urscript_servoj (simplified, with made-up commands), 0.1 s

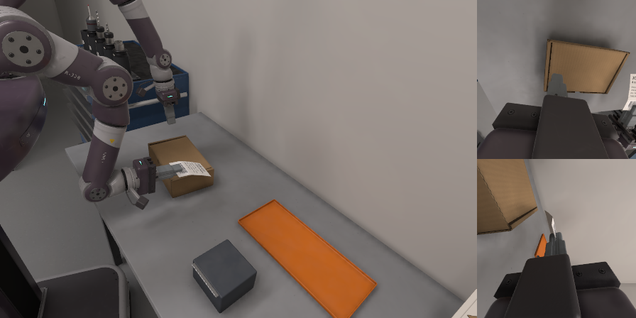R joints -24 70 43 90 10 -107 -86, 463 -49 151, 96 25 -12, 11 3 99, 0. L joints 8 39 33 84 19 20 -15, 488 224 168, 11 -10 -99, 17 -98 12, 0. Torso joints 856. Base. Camera 375 -708 683, 32 74 -59, 94 -33 9
right: servoj([-0.4223, 1.2209, 0.7540, 1.5792, 0.1781, -1.8635, -1.5043])
right: rq_move(254)
left: servoj([0.1396, 0.6733, 0.5714, 1.4676, 0.3337, 0.3487, -0.2693])
left: rq_move(255)
set_torso([0.856])
set_base([0.000, 0.000, 0.0000])

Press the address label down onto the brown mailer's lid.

right: servoj([-0.6461, 1.2287, 0.7075, 1.5245, 0.4257, -1.7539, -1.4392])
right: rq_move(255)
left: servoj([0.1239, 0.6742, 0.5822, 1.4602, 0.3757, 0.3317, -0.2769])
set_base([0.000, 0.000, -0.0001])
